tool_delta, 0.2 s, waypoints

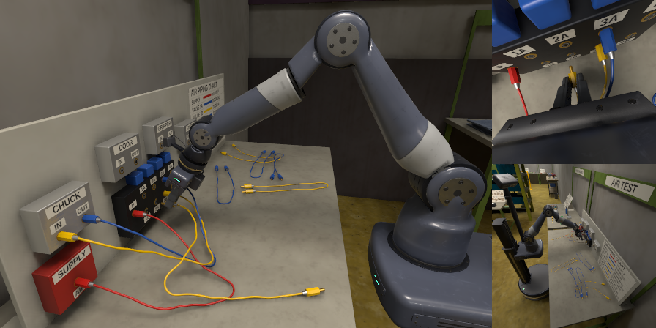R -197 374 682, -48 87 11, 22 0 97, 13. Base. Camera 458, 0 37 93, 100 0 0

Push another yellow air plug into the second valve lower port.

R513507509500499500488 B501500500
